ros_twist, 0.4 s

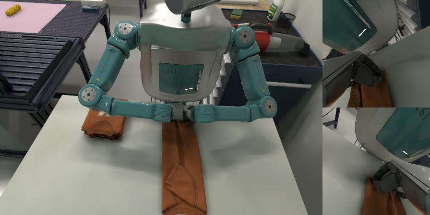R 291 -52 15, 0 0 -100, -93 37 0, 0, tips 15 50 118, 21 54 123, 4 54 122. L 289 57 18, 0 0 -100, 91 41 0, 7, tips 15 -34 124, 21 -56 126, 4 -56 125. Base. Camera 820 -66 751, -64 -2 -77, -5 100 1

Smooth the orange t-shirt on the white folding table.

right_twist: {linear: {x: 0.004, y: -0.002, z: -0.002}, angular: {x: 0.01, y: -0.02, z: 0.00}}
right_gripper: {position: 0.000}
right_thumb: {thumb_x: -0.001, thumb_y: 0.010, thumb_z: -0.002}
right_index: {index_x: -0.001, index_y: -0.006, index_z: -0.002}
right_middle: {middle_x: 0.002, middle_y: -0.007, middle_z: -0.001}
left_twist: {linear: {x: 0.006, y: 0.002, z: 0.000}, angular: {x: 0.00, y: 0.00, z: 0.00}}
left_gripper: {position: 0.000}
left_thumb: {thumb_x: -0.001, thumb_y: -0.013, thumb_z: 0.001}
left_index: {index_x: 0.000, index_y: 0.014, index_z: 0.000}
left_middle: {middle_x: 0.000, middle_y: 0.014, middle_z: 0.001}
cmd_vel: {linear: {x: 0.000, y: 0.000}, angular: {z: 0.000}}
